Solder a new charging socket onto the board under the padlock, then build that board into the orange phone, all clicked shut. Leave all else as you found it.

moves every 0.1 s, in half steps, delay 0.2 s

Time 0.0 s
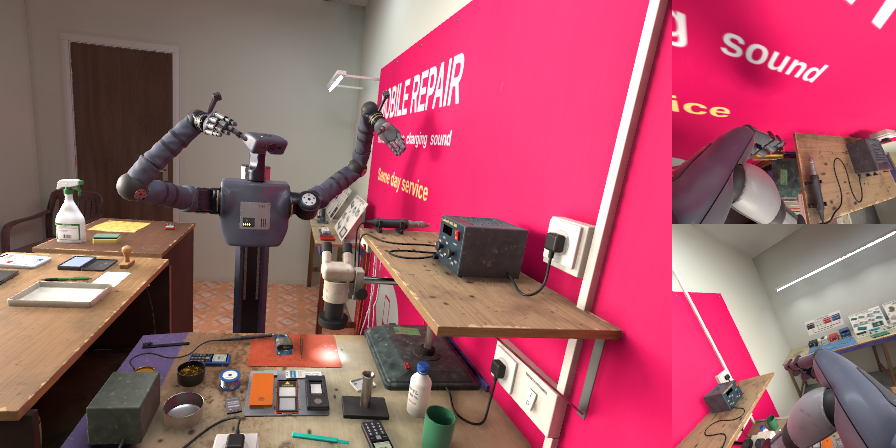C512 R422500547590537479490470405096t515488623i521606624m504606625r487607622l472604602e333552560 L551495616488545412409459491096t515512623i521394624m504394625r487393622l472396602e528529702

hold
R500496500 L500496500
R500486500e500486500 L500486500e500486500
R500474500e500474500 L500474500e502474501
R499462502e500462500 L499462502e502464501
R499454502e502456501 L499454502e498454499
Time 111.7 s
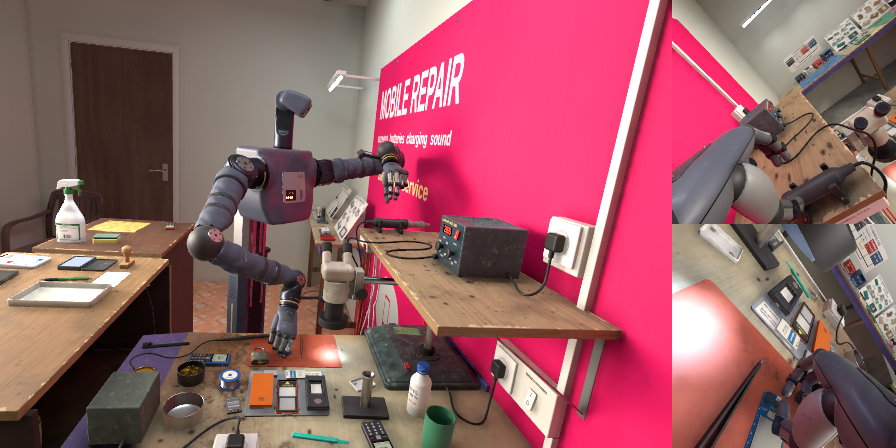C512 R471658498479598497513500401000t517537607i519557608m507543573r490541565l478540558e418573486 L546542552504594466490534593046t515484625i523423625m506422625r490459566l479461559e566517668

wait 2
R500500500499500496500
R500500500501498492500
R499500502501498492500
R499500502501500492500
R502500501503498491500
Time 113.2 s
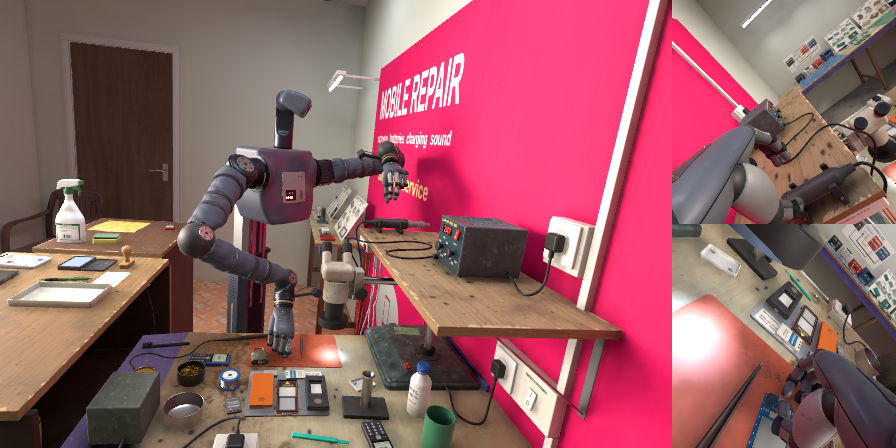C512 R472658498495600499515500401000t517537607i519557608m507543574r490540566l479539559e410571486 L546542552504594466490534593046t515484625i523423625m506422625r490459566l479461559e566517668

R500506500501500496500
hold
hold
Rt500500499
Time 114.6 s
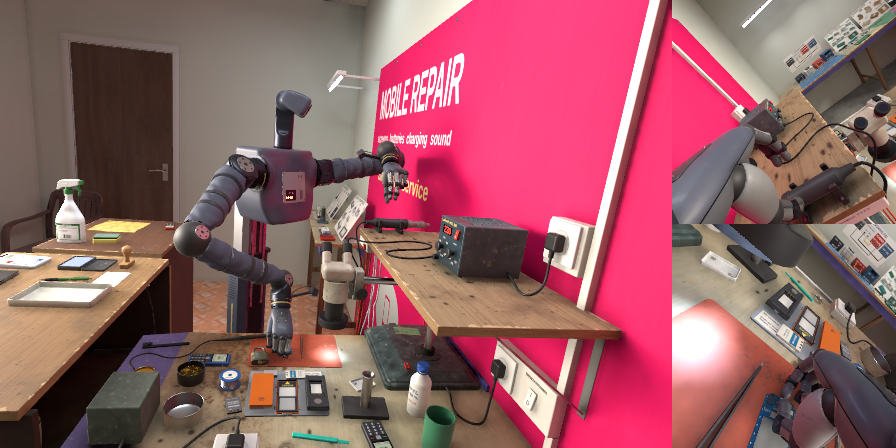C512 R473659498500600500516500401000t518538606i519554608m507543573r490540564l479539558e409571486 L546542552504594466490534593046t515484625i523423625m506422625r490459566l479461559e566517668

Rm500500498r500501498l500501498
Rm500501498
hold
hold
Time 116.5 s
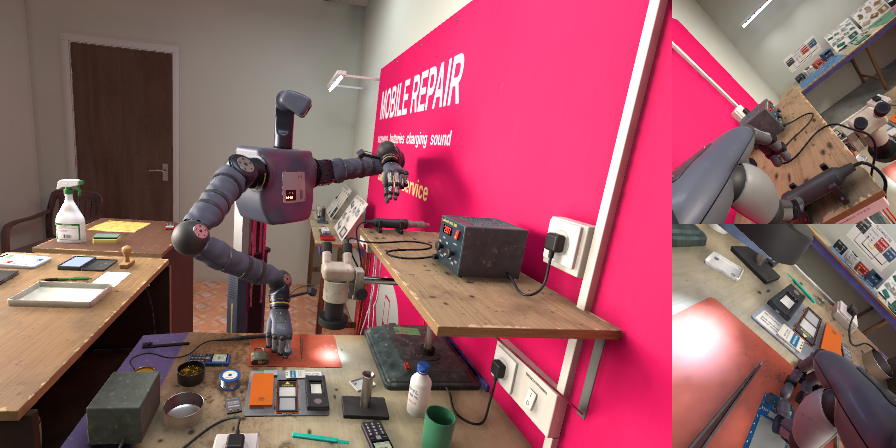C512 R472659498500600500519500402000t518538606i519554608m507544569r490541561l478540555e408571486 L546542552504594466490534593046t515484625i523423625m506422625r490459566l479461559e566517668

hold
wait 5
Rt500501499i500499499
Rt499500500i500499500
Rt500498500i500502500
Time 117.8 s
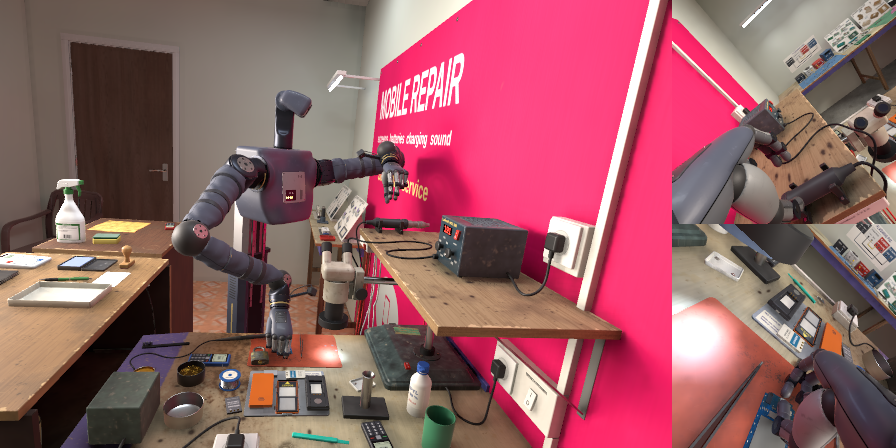C512 R472659498500600500519500402000t517536606i519556608m507544569r490541561l478540555e408571486 L546542552504594466490534593046t515484625i523423625m506422625r490459566l479461559e566517668

Rr500500502
Rm500500502r500500502l500500501
Rr500500502
Rl501500501
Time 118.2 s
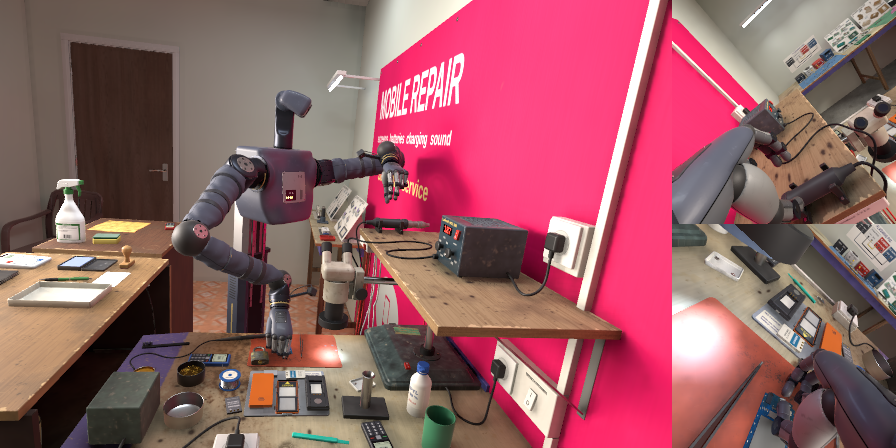C512 R472659498500600500519500402000t517536606i518557608m507543573r490541564l478540557e408571486 L546542552504594466490534593046t515484625i523423625m506422625r490459566l479461559e566517668

hold
Rl501499501
hold
R500494500e503492497 L500502500
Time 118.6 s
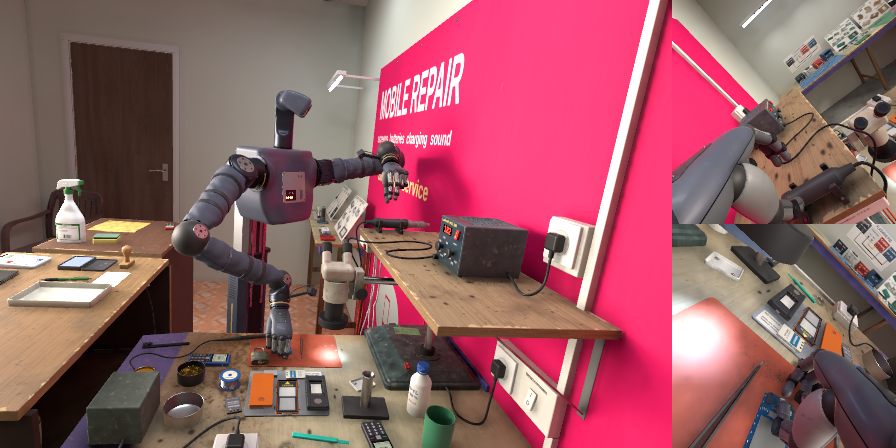C512 R472659498500600500519500402000t517536606i518558608m507544573r490541565l479540558e408571486 L546542552504594466490534593046t515484625i523423625m506422625r490459566l479461559e566517668

R500482500e500486494 L501506498
R497478497498494499500m499500501l500500501 L499512496
R492482491498484499500r500500501 L499516496500502500500
R491484482499476497500 L500518494
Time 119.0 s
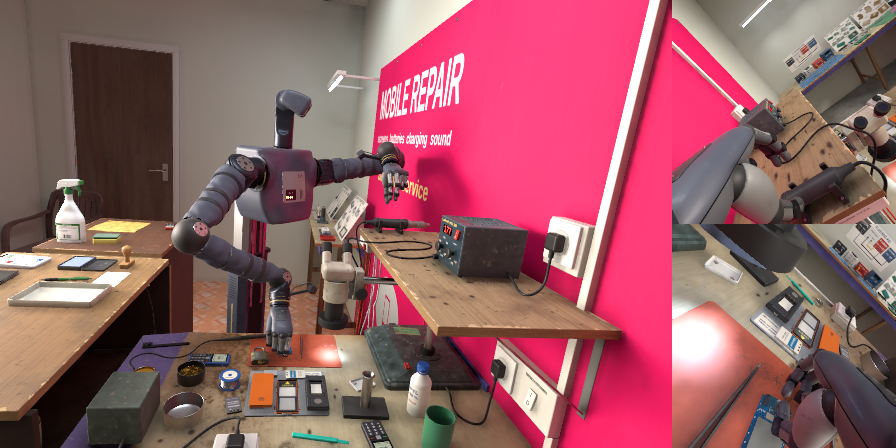C512 R472656498500600500521500402000t517536606i518558608m507544573r490541565l479539559e408568485 L546543552504594466490534593046t515484625i523423625m506422625r490459566l479461559e566517667

R489482477501470498500 L501520492
R486480472500466500500 L499524491
R486476468500466500500 L501526492500502500500
R484470465501466498500 L501528492
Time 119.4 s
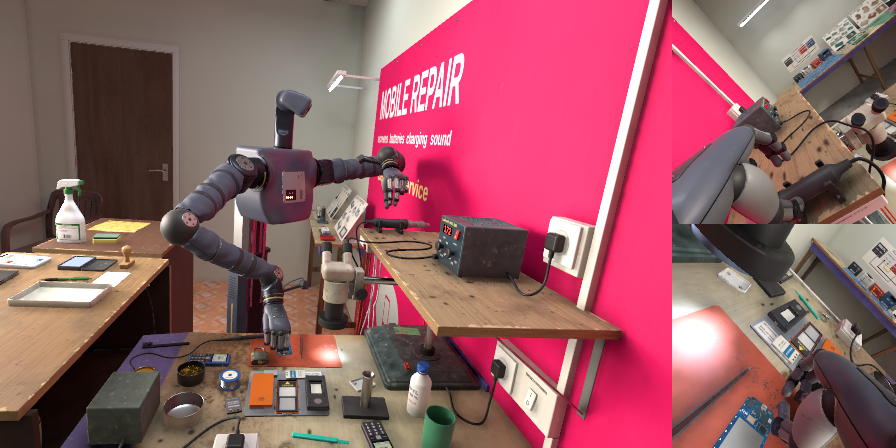C512 R470653493501600499541499409000t517536606i518558608m506543574r490541566l479539560e399561483 L546547550503594466490534594046t515484625i523423625m506422625r490459566l479461559e567519666

R485468463503466499500 L501526490
R484464459502464501500 L501524492
R483462456502464501500 L501522492500502500500
R481460456503466499500 L500520494
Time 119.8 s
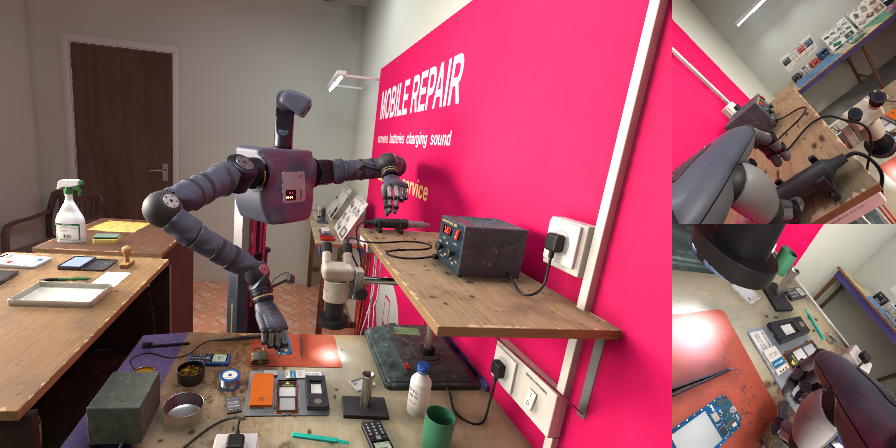C512 R466646485501600501564500423000t517536606i518558608m506543574r490541566l479539560e388550484 L547553548503594466491534594046t515484625i523423625m506422625r490459566l479461559e568522664

R481458458503466499500 L499518496
R477460461499466497500 L499514496
R471466467497466495500 L499512496
R467474474494468492500 L501512496
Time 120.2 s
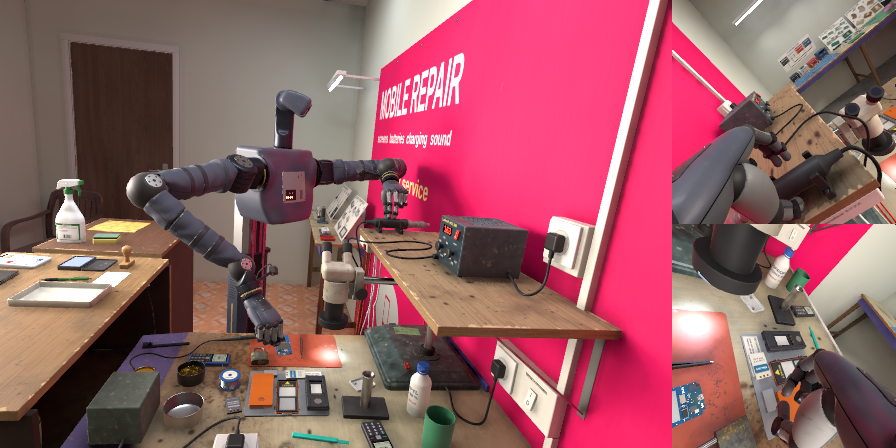C512 R462637476501600501581500442000t517536606i518558608m506543574r490541566l479539560e377540488 L547557547503594466492534594046t515484625i523423625m506422625r490459566l479461559e568524663

R465482484494468487500 L501512496
R465490492492470487500 L501510496e501498498
R466494495492472487500 L501508496
R472496497494476487500 L501504498t500495500i500505500m500505500
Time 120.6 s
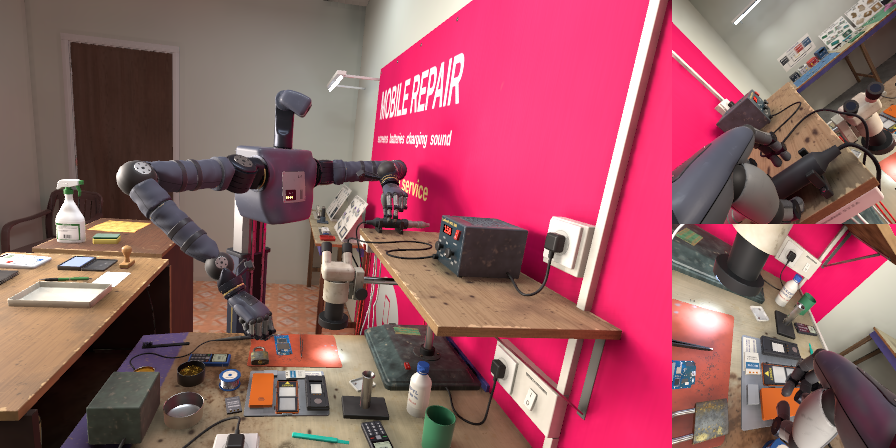C512 R455633471509600498592490463000t517536606i518558608m506543574r490541566l479539560e369535493 L547560546502594466492534594046t515484625i523423625m506422625r490459566l479461559e569525662

R478498497497482490500
R489500501498490493500 Lt500495500i500505500m500505500
R496502501 Lt500496500i500505500m500505500
Lt500496500i500505500m500505500
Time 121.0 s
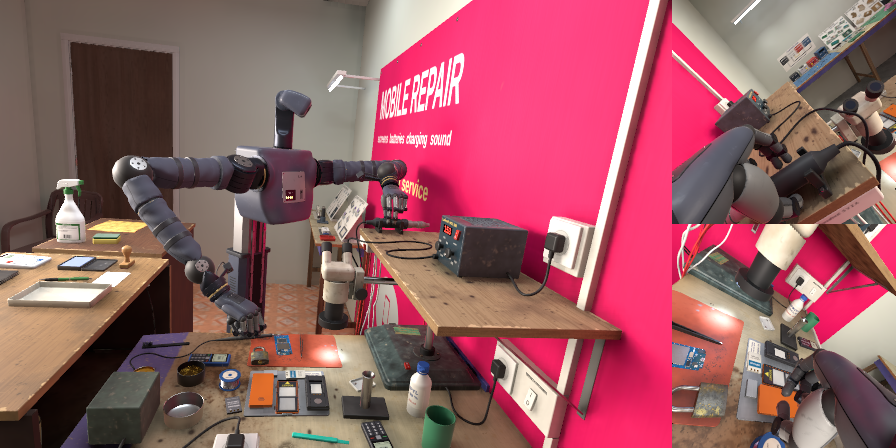C512 R450632471517598496596482476000t517536606i518558608m506543574r490541566l479539560e366533496 L547560546503594466492534594037t515479625i523427625m506427625r490459566l479461559e569525662

Lt500496500i500505500m500505500
Lt500495500i500505500m500505500
Lt500493499i500504499m500504499
Lt501478494i499511497m500510496r500500498l500500498
Lt504464485i498518494m499517492r500500497
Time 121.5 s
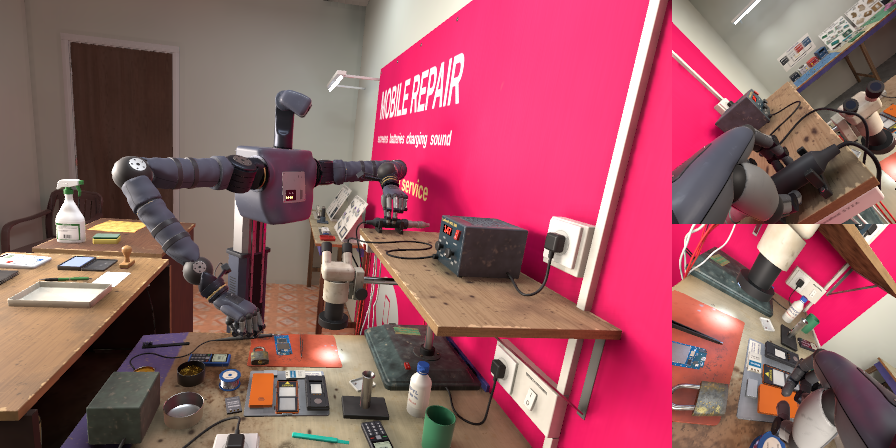C512 R451632471518598496595482476000t517536606i518558608m506543574r490541566l479539560e366533496 L547560545503594466492534594029t515476625i524432626m506432626r490459566l479461559e569525662

Lt504459481i497520493m499519491l501500497
Lt505459481i497521492m499520491r500500497
Lr500500497l501499498
Lt504461482i498522492l500500498
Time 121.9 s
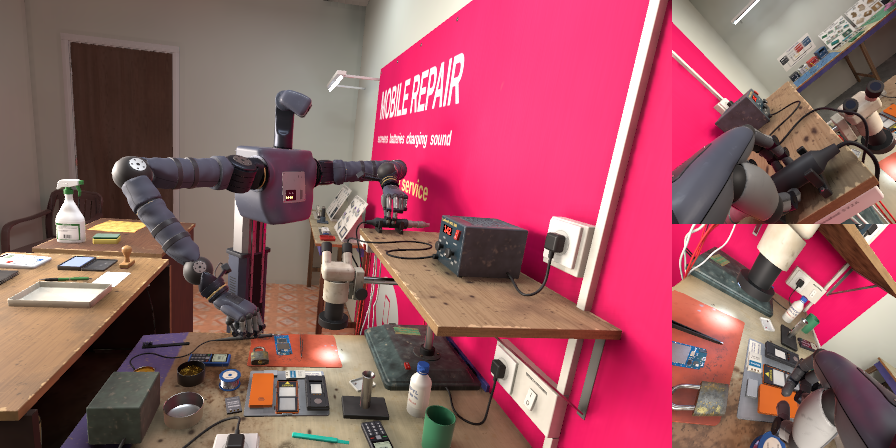C512 R451632471517598496595482476000t517536606i518558608m506543574r490541566l479539560e366533496 L547560546503594466492534594025t516473624i523433625m505433625r490460563l479461557e569525662

L500488500r500500497l500500498
L500466500
L494452511499498504500t504460481r500499497l500499498
L486452529495496509500
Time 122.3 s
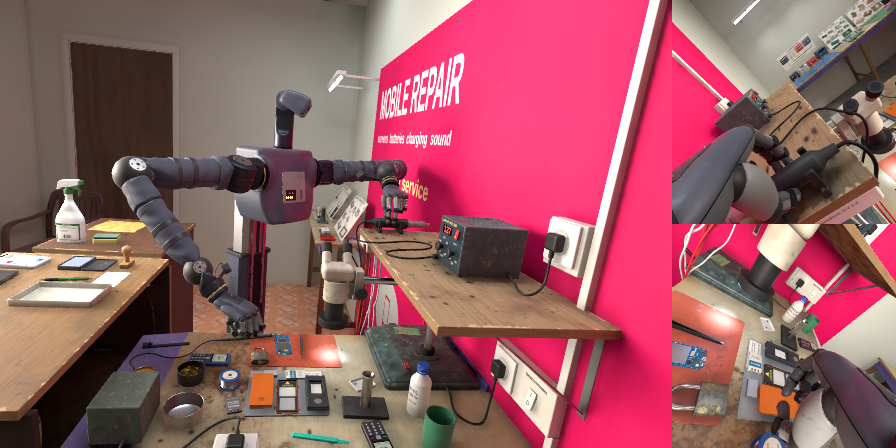C512 R451632471517598496596482476000t517536606i518558608m506543574r490541566l479539560e366533496 L547559546502594466492534594025t516473624i524434625m505434625r490460560l479460554e568523662

L480468548494492519500
R499498502 L477494562490490528500r500499498l500499498
R499498502 L477516562489492532500
L480526554490494535500
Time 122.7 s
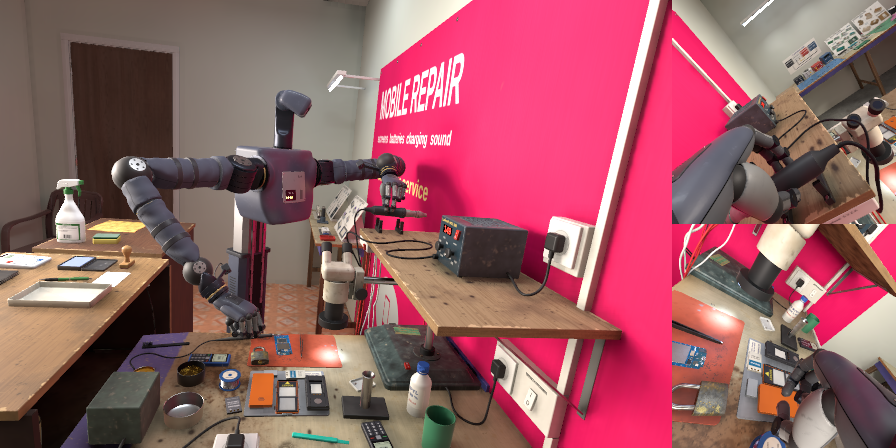C512 R450632471518598496595482476000t517536606i518558608m506543574r490541566l479539560e366533496 L543551553494593463484536592025t516473624i524434625m505434625r490459558l479459553e566524672

L481534544490494537500r499499499
L482542534490496537500
L478552526490498535500
L475560523490500535500e480526533
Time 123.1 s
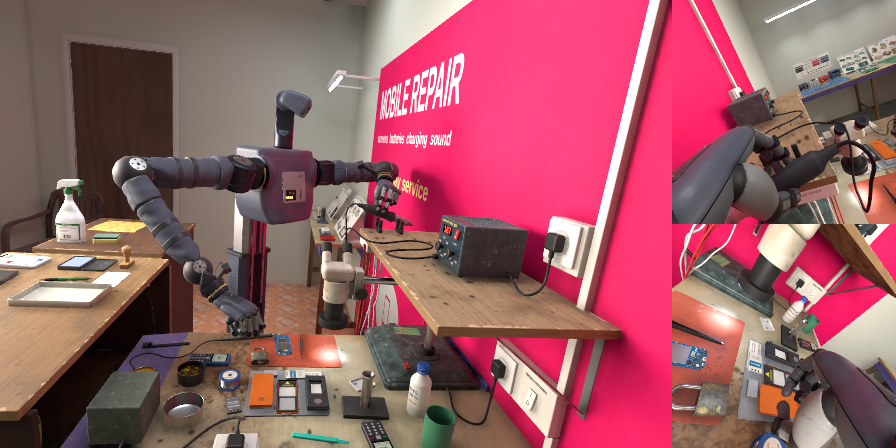C512 R451632471517598496596482476000t517536606i518558608m506543574r490541566l479539560e366533496 L538557563473585454470538588025t515473624i524434625m505434625r490458556l478458551e561532687

L472568520490500535500e483528524
L468576514488502534500e489536513
L461584508486504535500e493546502
L456586504486504535500
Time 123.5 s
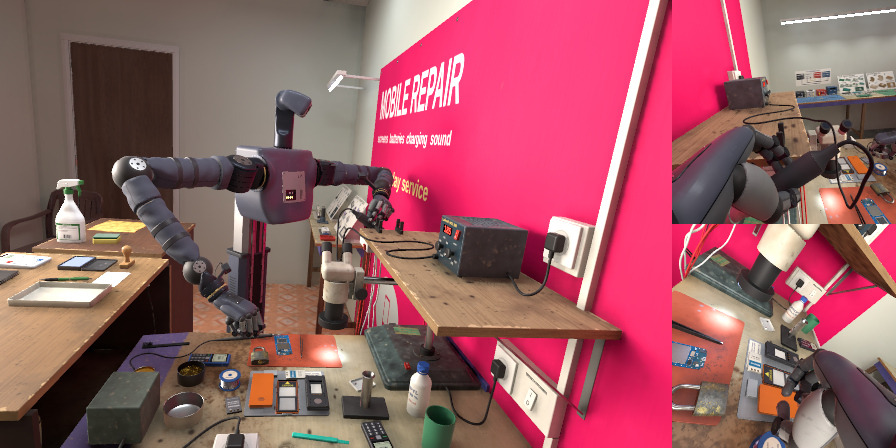C512 R451632471518598496595482476000t517536606i518558608m506543574r490541566l479539560e366533496 L532570568453571448460535585025t515473624i524434625m505434625r489458556l478458551e557539692

L451588502487504533500
L449586500487504533500e503560472
L450582498487506533500
L453574495487506533500
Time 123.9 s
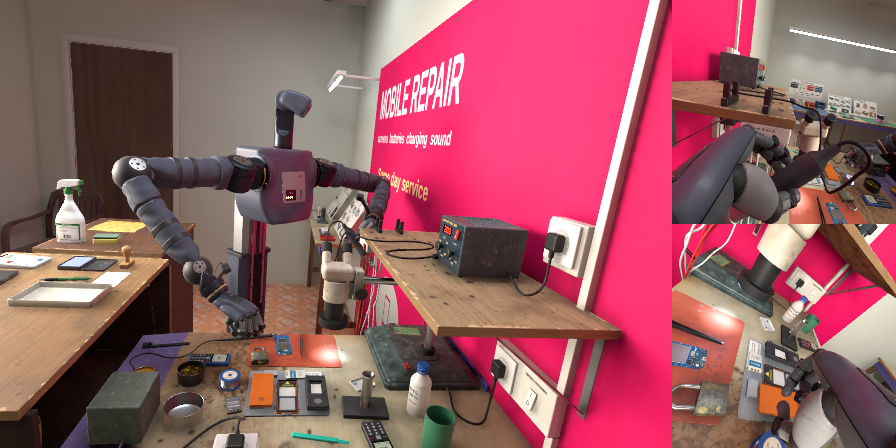C512 R450632471517598496595482476000t517536606i518558608m506543574r490541566l479539560e366533496 L521588568435550443454532582025t515473624i524434625m505434625r489458556l478458551e558551688

L458566492488504534500
L463558490488502534500
L472546488490502535500
L480536485490502535500
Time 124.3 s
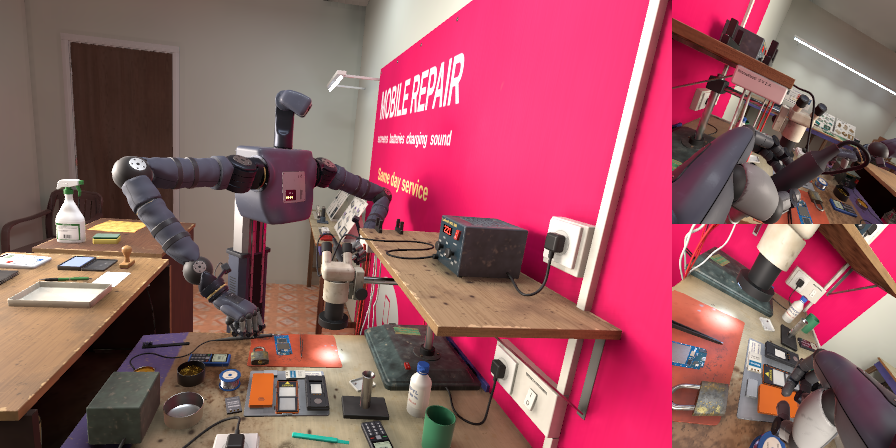C512 R451632471517598496595482476000t517536606i518558608m506543574r490541566l479539560e366533496 L511603567423526442449528581024t515473624i524434625m505434625r489458556l478458551e559564678

L484526478492500535500
L485518470492498535500
L476512452495498528500
L459508427
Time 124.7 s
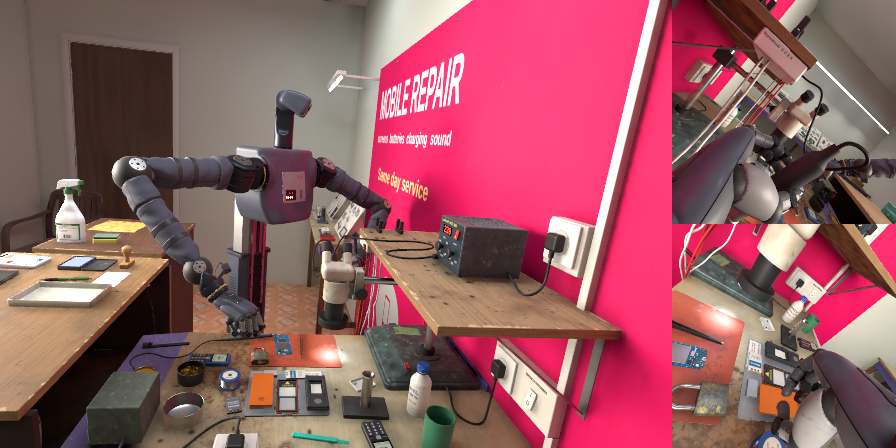C512 R451632471517598496595482476000t517536606i518558608m506543574r490541566l479539560e366533496 L507609563419500442443519580024t515473624i524434625m505434625r489458556l478458551e557574668

L447506412501500504500e477550425
L442506409e472548421
L440506408e466548421
L442506409e459546423
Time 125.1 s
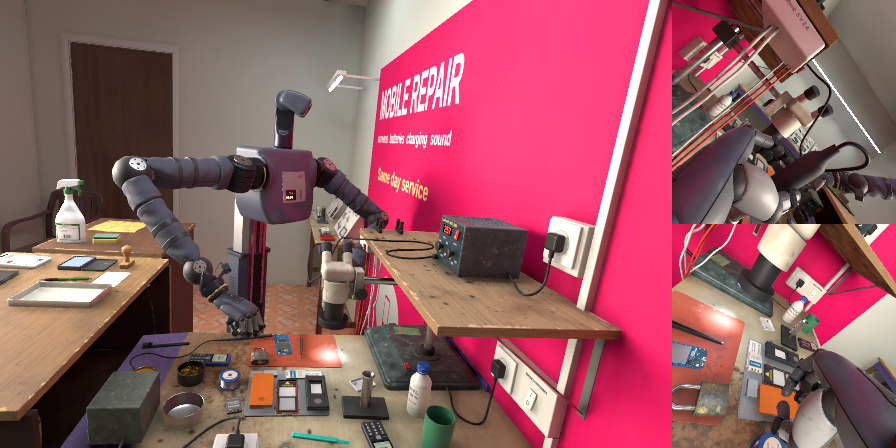C512 R450632471517598496596482476000t517536606i518558608m506543574r490541566l479539560e366533496 L498611547419491442441514580024t515473624i524434625m505434625r489458556l478458551e552585652

L444506409e455540421
L442506409e451534420
L442504409
L445504414
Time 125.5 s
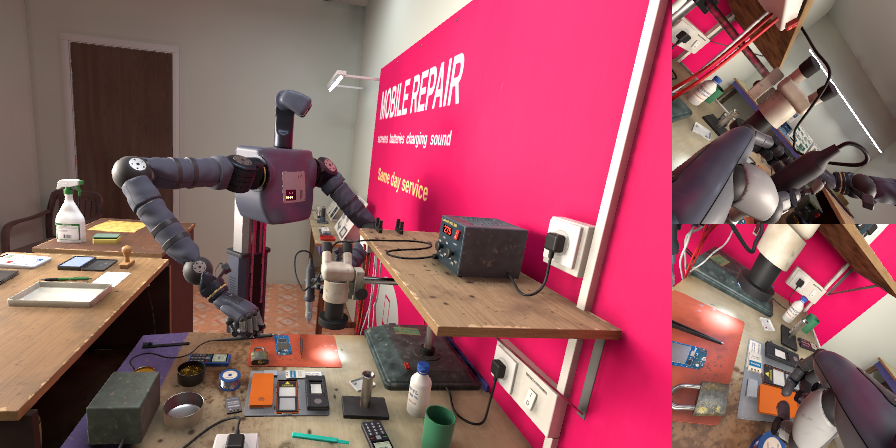C512 R451632471517598496595482476000t517536606i518558608m506543574r490541566l479539560e366533496 L485613527419491442441514580024t515473624i524434625m505434625r489458556l478458551e543594634

L453504427
L465504446
L481502468t505459481m500519492
L494500487
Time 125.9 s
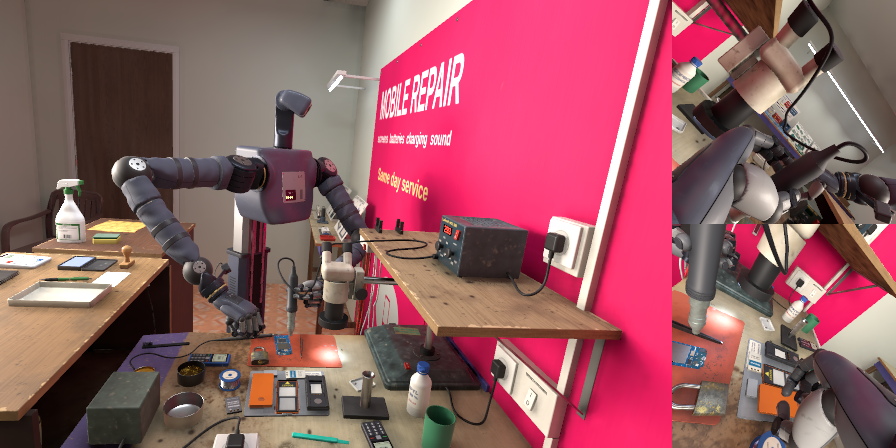C512 R450632471517598496595482476000t517536606i518558608m506543574r490541566l479539560e366533496 L474613509419491442441514580024t515474624i524434625m505434625r489458556l478458551e532597620

L499500497
hold
hold
L500514500
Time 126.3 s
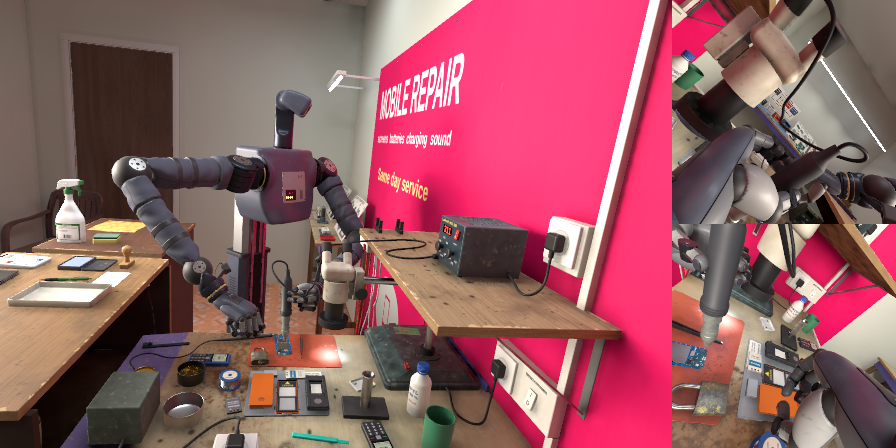C512 R450632471517598496595482476000t517536606i518558608m506543574r490541566l479539560e366533496 L472614506419491441441514579024t515474624i524434625m506434625r489458556l478458551e531598619

L501530498
L499534497
L499530497
L498518499
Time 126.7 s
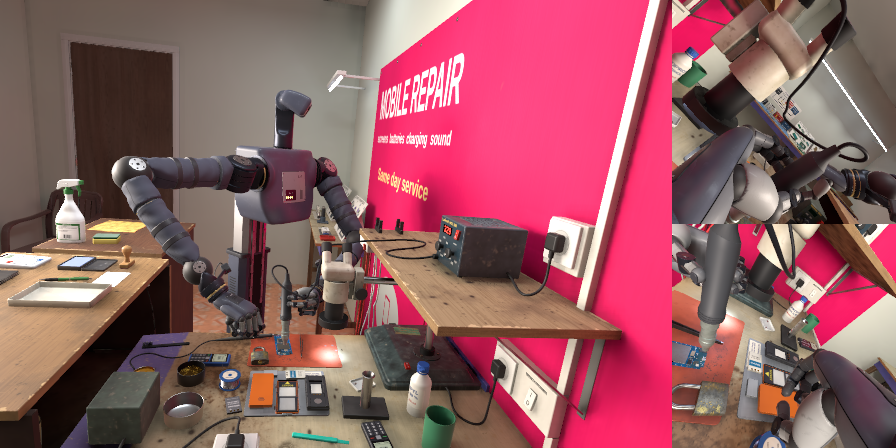C512 R450632471517598496595482476000t517536606i518558608m506543574r490541566l479539560e366533496 L472619506419491441441514579024t515474624i524434625m506434625r489458556l478458551e529598617

hold
hold
Lt506459481i496522492
hold
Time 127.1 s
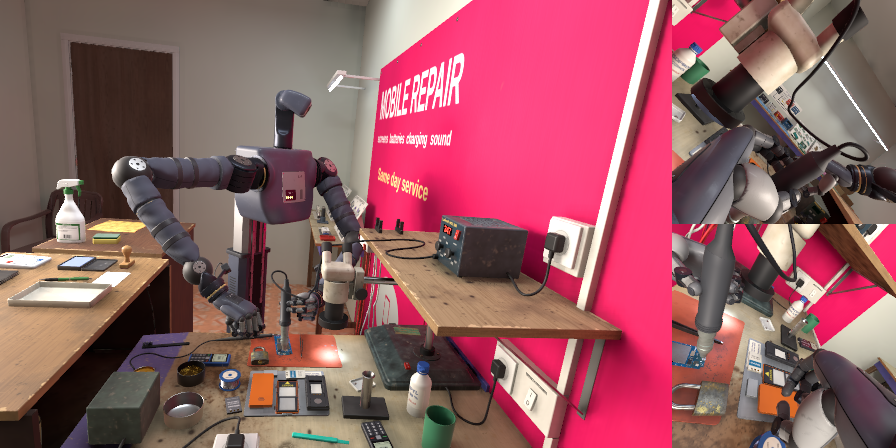C512 R450632471517598496595482476000t517536606i518558608m506543574r490541566l479539560e366533496 L472621506419491441441514579024t515474624i524434625m506434625r489458556l478458551e528598616

hold
hold
hold
hold
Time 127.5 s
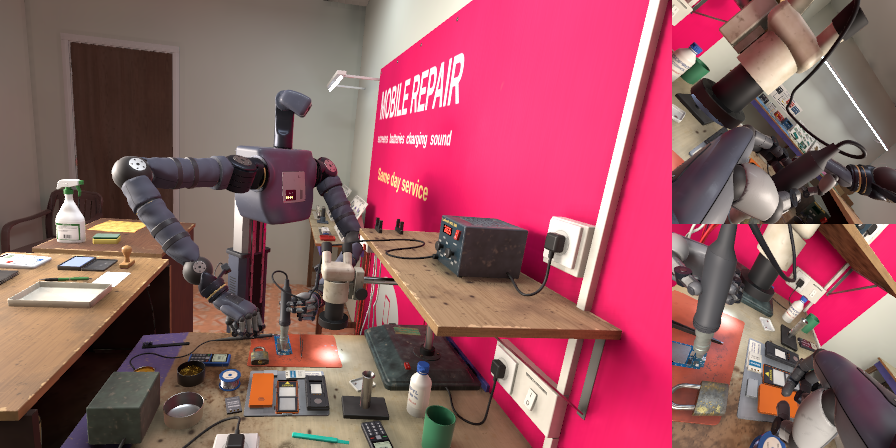C512 R450632471517598496595482476000t517536606i518558608m506543574r490541566l479539560e366533496 L472621506419491441441514579024t516474624i522434625m506434625r489458556l478458551e528598616

hold
Li499521492m500518493
hold
L502500501498500499500
hold
L500498500
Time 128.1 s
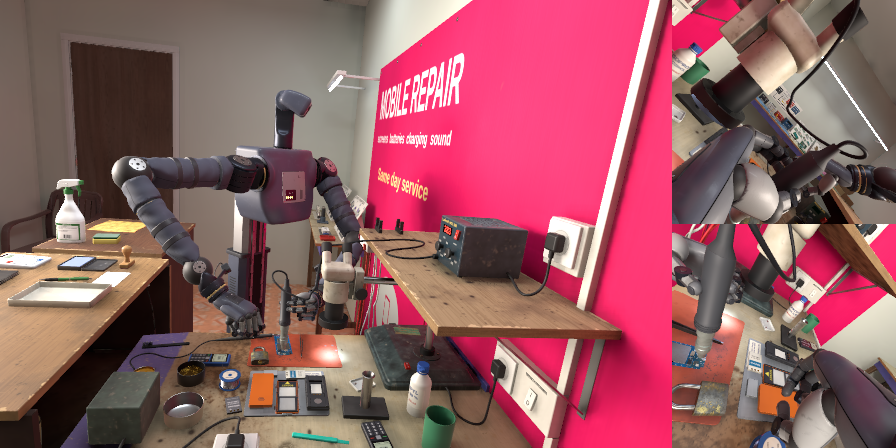C512 R450632471517598496595482476000t517536606i518558608m506543574r490541566l479539560e366533496 L472621506419491441441514579024t516474624i524434625m507434625r489458556l478458551e528598616

hold
hold
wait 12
Lt506459480i496521492
hold
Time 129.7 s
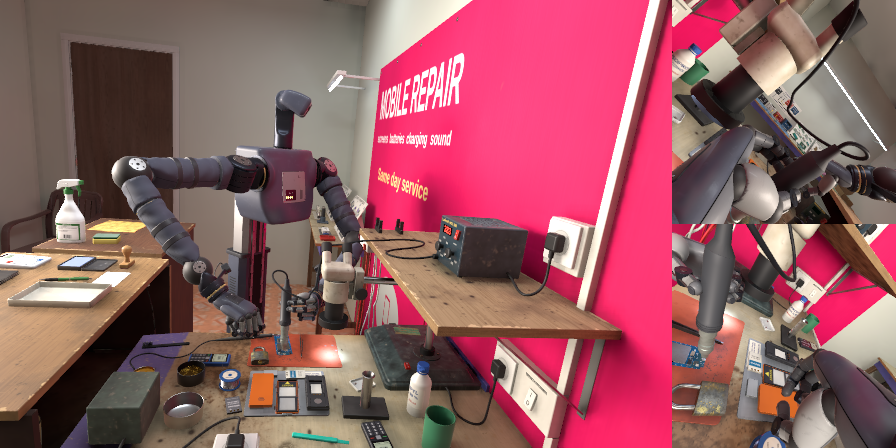C512 R450632471517598496595482476000t517536606i518558608m506543574r490541566l479539560e366533496 L472621506419491441441515579024t516474624i524434625m507434625r489458556l478458551e528598616

hold
hold
hold
hold
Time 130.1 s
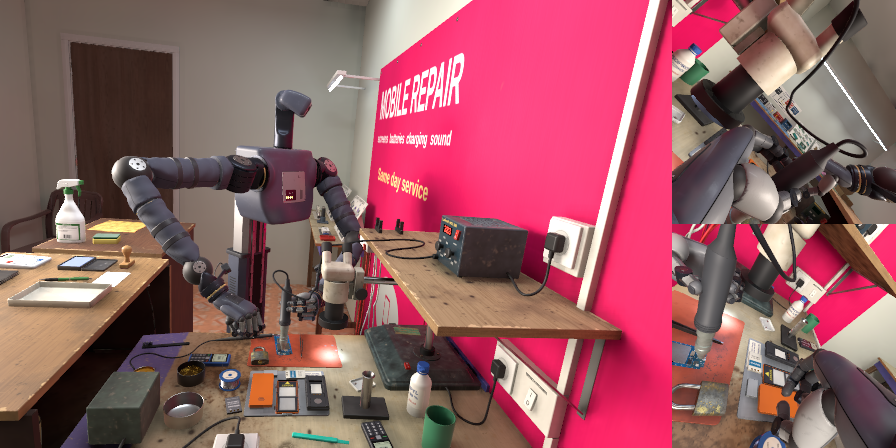C512 R450632471517598496595482476000t517536606i518558608m506543574r490541566l479539560e366533496 L472621506419491441441515579024t516474624i523434625m507434625r489458556l478458551e528598616

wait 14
L505498497
L508498496
L506498496
hold
hold
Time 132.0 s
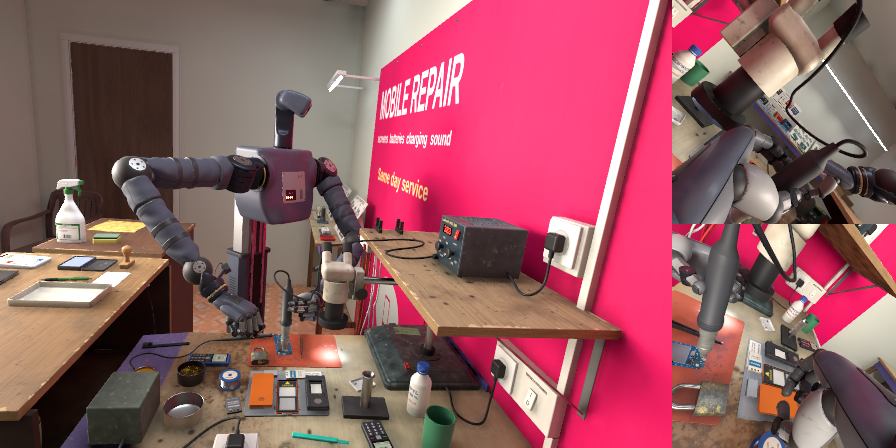C512 R450632471517598496595482476000t517536606i518558608m506543574r490541566l479539560e366533496 L473621505419491441441515579024t516474624i523434625m507434625r489458556l478458551e528597615

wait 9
Lt504459481i498521493
hold
hold
hold
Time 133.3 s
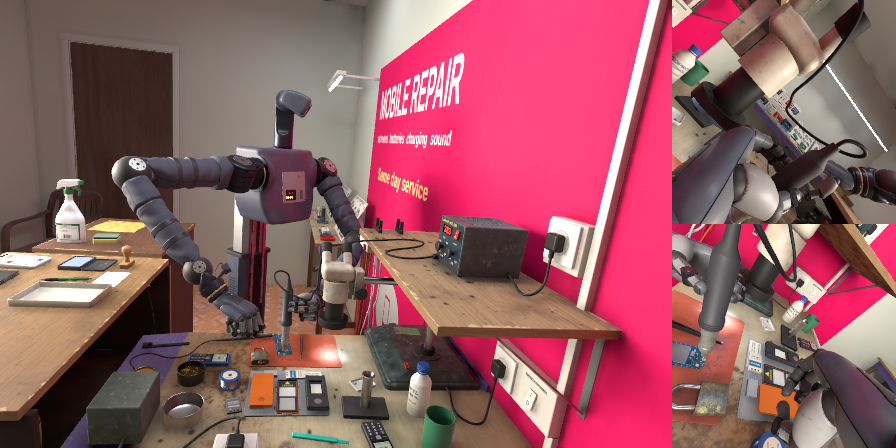C512 R450632471517598496595482476000t517536606i518558608m506543574r490541566l479539560e366533496 L473621505419491441441515579024t516473624i523434625m507434625r489458556l478458551e528597615

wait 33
L499500504
L498500506
hold
hold
